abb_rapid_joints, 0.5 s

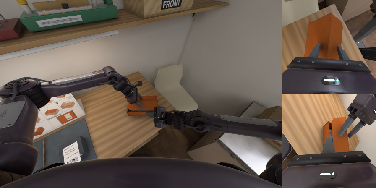R joints 64 66 -106 131 -7 -23 14, 397 -45 161, 46 64 -62, 79 4 62, 0. L joints 80 36 -94 95 -53 7 60, 492 1 163, 2 -53 -85, -100 -3 0, 58. Torso joints 800. Base. Head 0 52. Camera 131 -1 705, 62 0 -79, 0 -100 0
T_ROB_R: MoveAbsJ [64.4,65.8,-105.5,131.3,-7.0,-23.3,13.7], vmax, fine, tool0;
T_ROB_R: g_MoveTo 0.0;
T_ROB_L: MoveAbsJ [79.8,35.5,-93.8,95.4,-53.1,6.6,60.2], vmax, fine, tool0;
T_ROB_L: g_MoveTo 57.7;
Set_torso [800.5];
Set_base [0.0,0.0,0.0];
Set_head [-0.1,51.6];

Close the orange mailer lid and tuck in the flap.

T_ROB_R: MoveAbsJ [63.4,60.8,-104.3,125.6,-6.4,-24.2,15.8], vmax, fine, tool0;
T_ROB_L: MoveAbsJ [79.7,35.7,-94.1,95.5,-53.2,7.2,58.8], vmax, fine, tool0;
T_ROB_L: g_MoveTo 57.6;
Set_base [0.1,0.2,0.0];
